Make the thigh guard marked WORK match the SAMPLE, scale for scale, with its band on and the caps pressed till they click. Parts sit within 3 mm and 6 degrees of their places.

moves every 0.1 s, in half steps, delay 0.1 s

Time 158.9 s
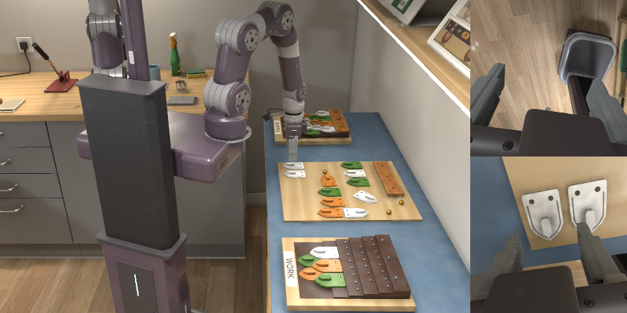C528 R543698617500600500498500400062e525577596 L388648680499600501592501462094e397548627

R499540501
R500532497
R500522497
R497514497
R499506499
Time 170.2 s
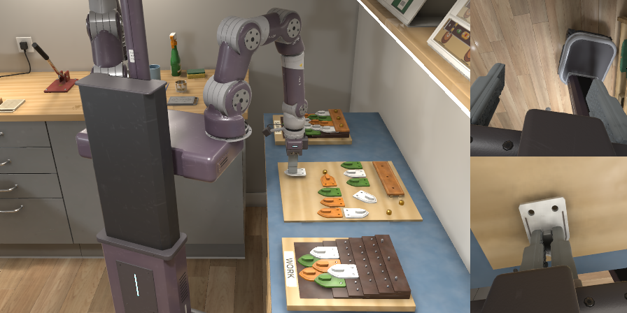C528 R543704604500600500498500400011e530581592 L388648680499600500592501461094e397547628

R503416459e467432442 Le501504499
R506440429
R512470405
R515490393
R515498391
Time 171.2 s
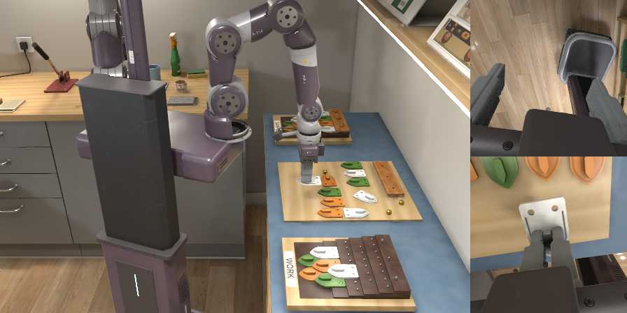C528 R549690559500600501498501400011e528566559 L388648680499600500592501461094e397548628

R515500391497502500500
R514500388
R514498388
R513498389
R514500388
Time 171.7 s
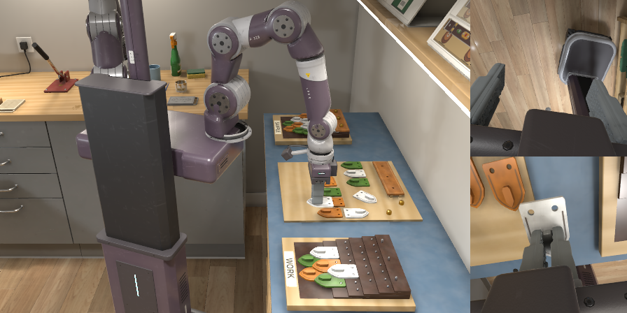C528 R553690530500600501497501400011e529567541 L388648680499600500592501461094e397548628

R514500388
R514500388
R513500389
R513504392
R512520408
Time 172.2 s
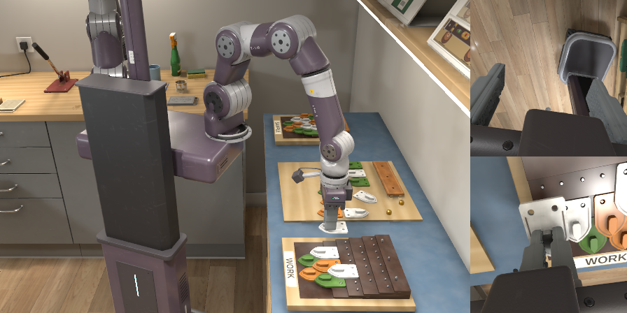C528 R557690497500600501497501400011e530574521 L388648680499600501592501461094e397548628

R509536426
R504540457
R502534486
R500518500
hold
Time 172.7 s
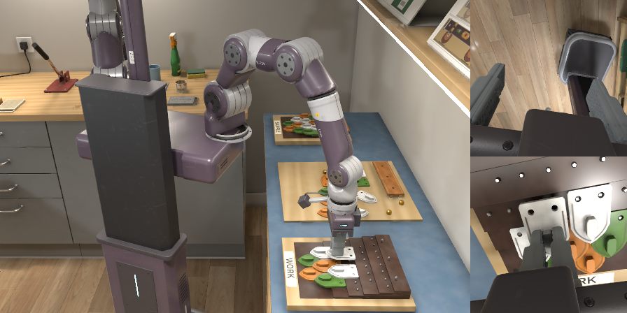C528 R559699487500600500497500400011e532582514 L388648680499600501592501462094e397548628

hold
hold
R499504499
R499510499500502500500
R499510501
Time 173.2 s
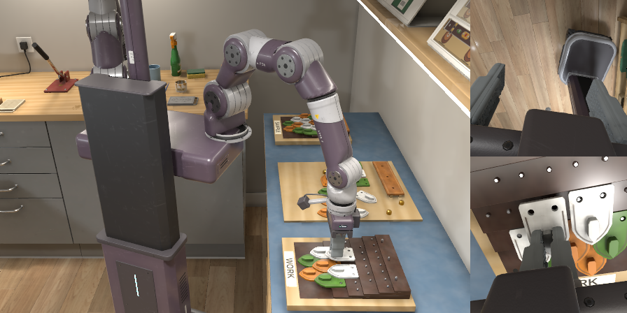C528 R558700487500600500497500400011e533583514 L388648680499600501592501461094e397548628

R499508501
R499508501
R500508500
hold
hold
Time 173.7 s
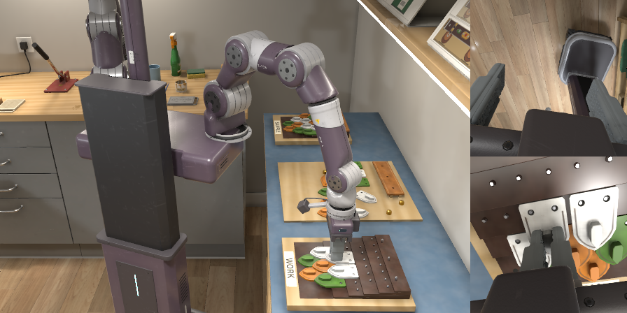C528 R559702487500600500496500400011e534585513 L388648680499600501592501461094e397548628

R499500501
hold
R499500501500500500519
hold
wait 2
R499484501
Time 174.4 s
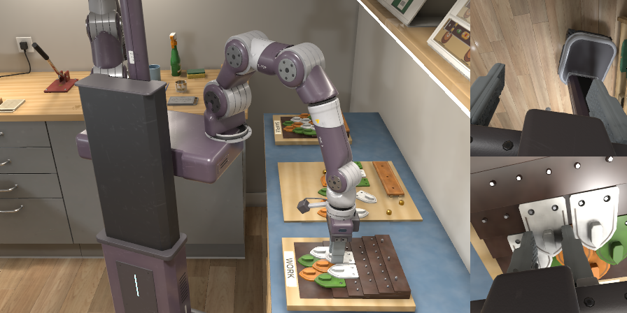C528 R559702487500600500496500400030e534585513 L388648680499600501592501461094e397548628

R499456501
R501440520
R502444557
R506460588501498501532
R508480603e499474562 Le500500500
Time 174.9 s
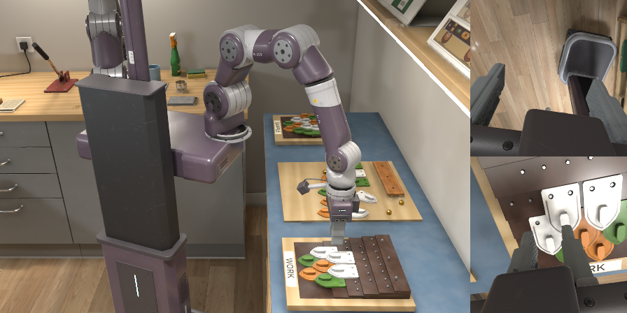C528 R559690498500600499497499400044e531574522 L388648680499600501592501462094e397548628

R508494609
R507500610501498499500
R505500609
R505498609501498501500
R507502607
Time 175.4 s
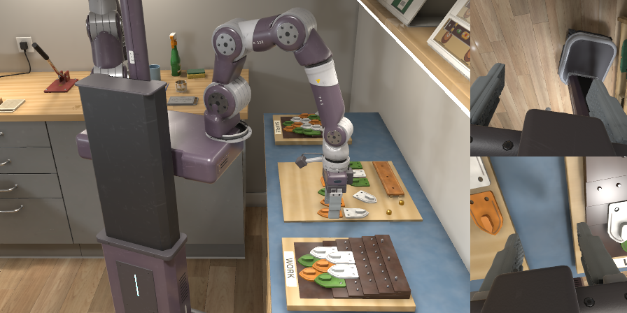C528 R561689527500600499498499400062e533570539 L388648680499600501592501461094e397548628

R507512607503498500500
R503526585
R502542545
R501540517
R500520503
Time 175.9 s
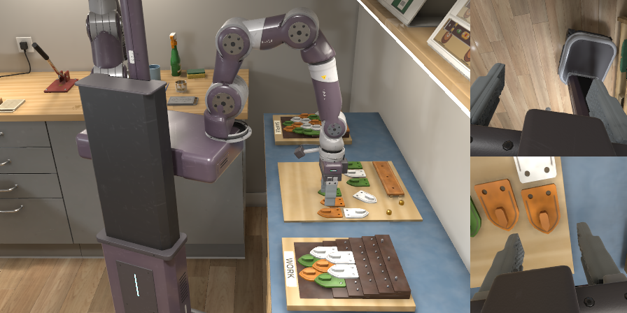C528 R563697545500600499499499400062e538575549 L388648680499600501592501461094e397548628

hold
hold
hold
R499500501
R500504500500500500468
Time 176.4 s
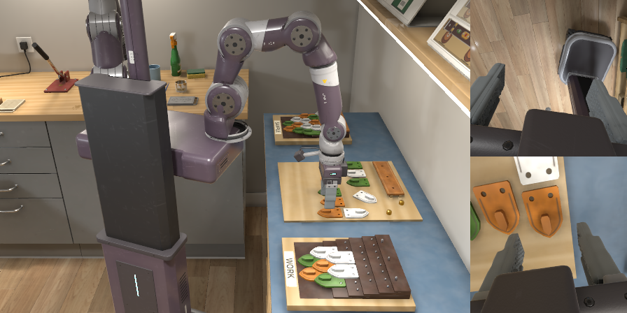C528 R562698545500600500499500400062e539575548 L388648680499600501592501462094e397548628

R501520501
R502536504
R502540504
R501536501
R500524500
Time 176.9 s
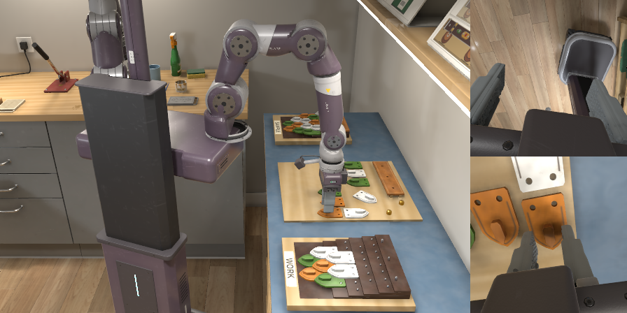C528 R563706546499600500499500400030e544582548 L388648680499600501592501461094e397548628

R499514499
hold
hold
R499500499500500500470
hold
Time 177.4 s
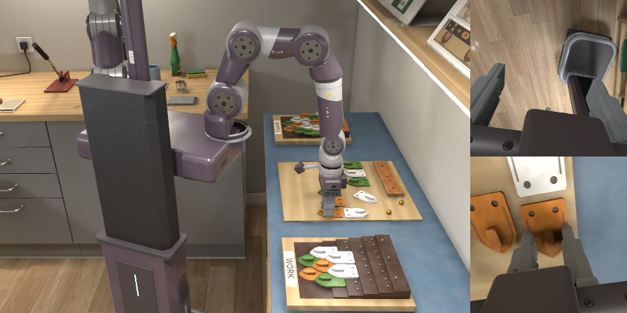C528 R563708545500600500499500400030e544584548 L388648680499600501592501462094e397548628

hold
R499502499500500500511
hold
hold
R500498500
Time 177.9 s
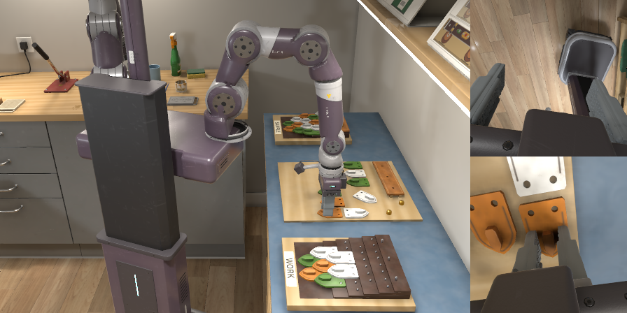C528 R563708545500600500499500400022e544584548 L388648680499600501592501461094e397548628

hold
R499498499500500500478
hold
hold
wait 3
R500470500
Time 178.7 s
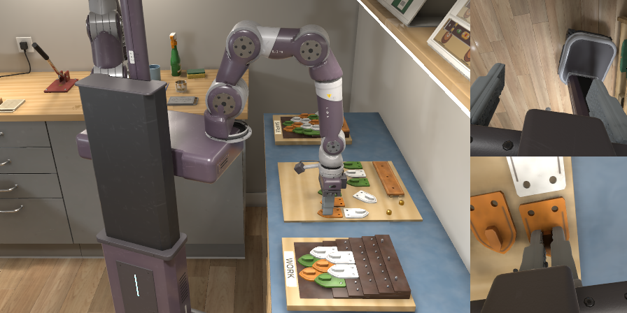C528 R563708545500600500499500400011e544584548 L388648680499600501592501461094e397548628

R500440497
R497422483
R495418465
R492440432
R491472407500502503500
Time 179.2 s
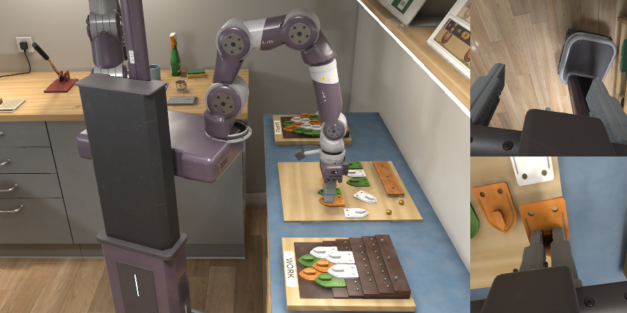C528 R563693542501600500499500400011e536572547 L388648680499600501592501461094e397548628

R492492394
R490498390497502500500
R490500390497502500500
R488504396
R490520411
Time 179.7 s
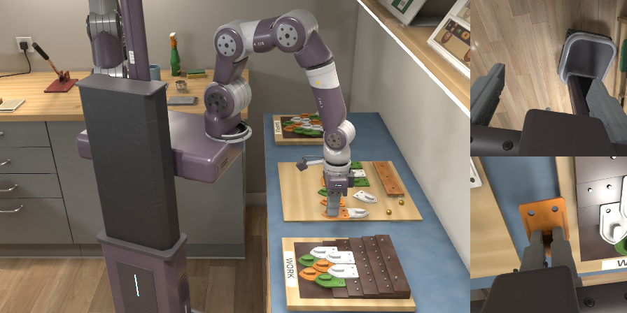C528 R561690515500600501498501400011e532571531 L388648680499600501592501461094e397548628

R491536431
R496538461
R500532486499502499500
R500520497
hold
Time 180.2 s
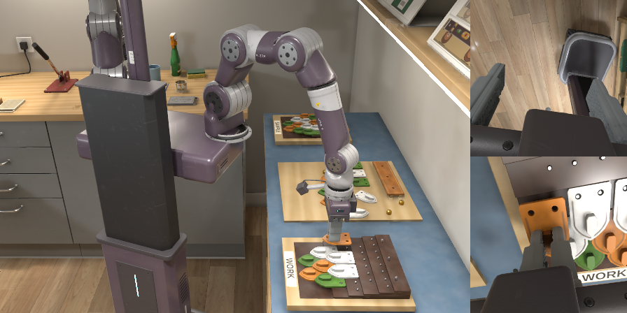C528 R559698500500600500497500400011e534579521 L388648680499600501592501462094e397548628

hold
hold
hold
R499504501500498500500
R500510503
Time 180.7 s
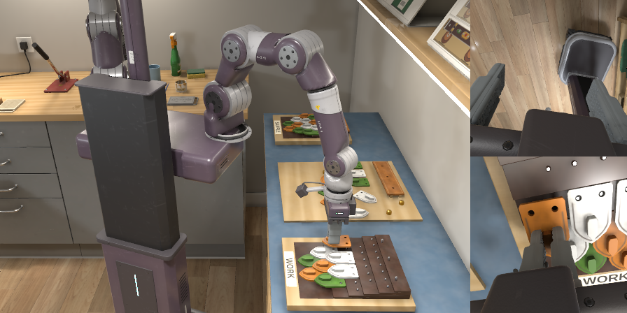C528 R559699500500600500497500400011e534580520 L388648680499600501592501461094e397548628

R501510501
R500508500
R499508501
R499508501
hold
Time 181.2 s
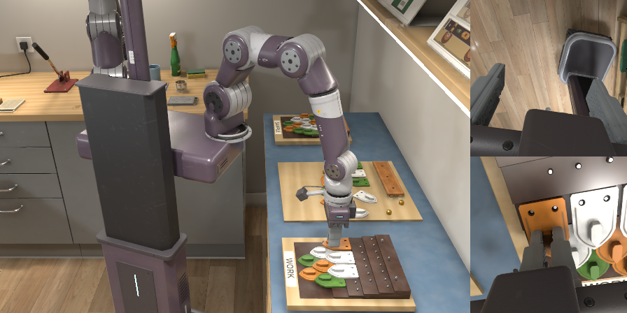C528 R559702500500600500497500400011e535582520 L388648680499600501592501461094e397548628

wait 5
R497498503
hold
hold
R499498501500500500519
hold
hold
hold
hold
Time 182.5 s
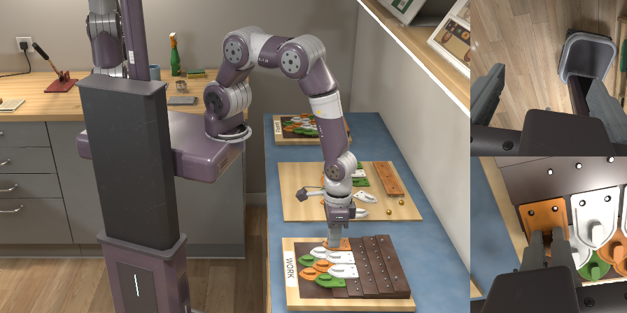C528 R559702500500600500497500400011e535582520 L388648680499600501592501461094e397548628

hold
hold
hold
R497484500
R497458500
R502444518
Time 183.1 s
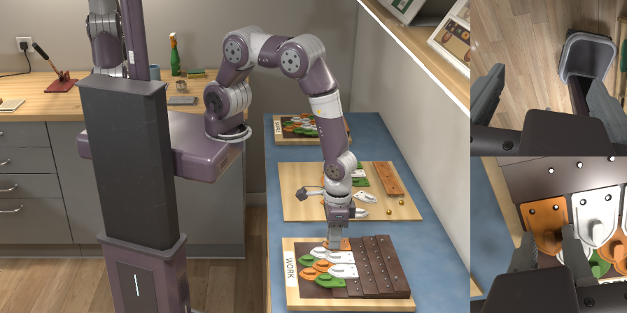C528 R559701500500600500497500400030e535581520 L388648680499600501592501461094e397548628

R505444551
R506458579501500501532
R508480595
R509494602
R511498603501502501500
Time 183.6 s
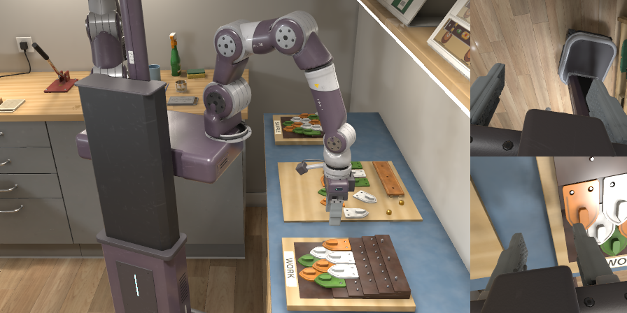C528 R561689518500600499497499400062e533570535 L388648680499600501592501462094e397548628

R511500603
R509500602
R508500603
R509498604501502499500
R509500604
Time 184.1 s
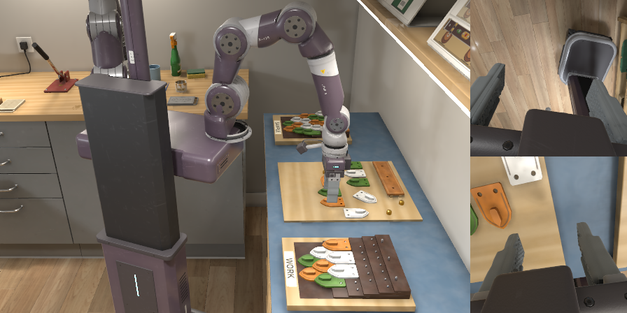C528 R564689545500600499496499400062e535569552 L388648680499600501592501461094e397548628

R511500603
R511506600
R509514599
R505528576
R501542540
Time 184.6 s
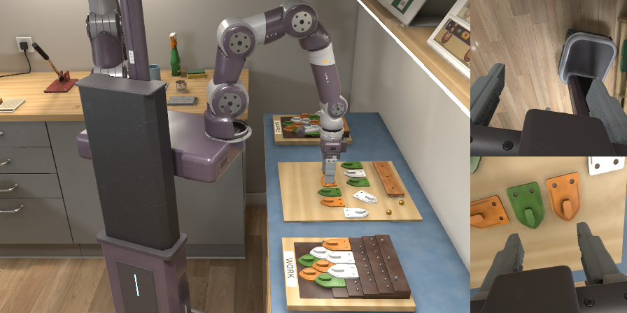C528 R566691570500600499495499400062e537571565 L388648680499600501592501461094e397548628

R500538511503502500500
R500520500
hold
hold
hold
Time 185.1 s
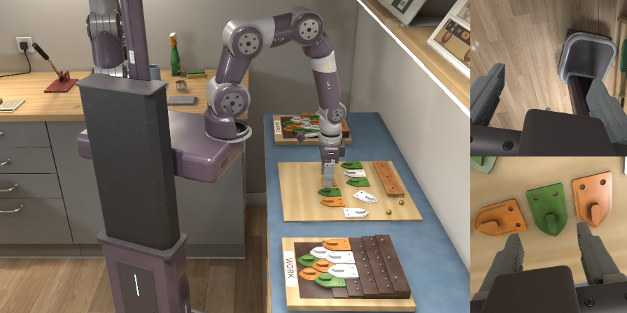C528 R567698575500600500494500400062e541576569 L388648680499600501592501462094e397548628

hold
hold
hold
R500498497
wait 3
R503518494500494500468
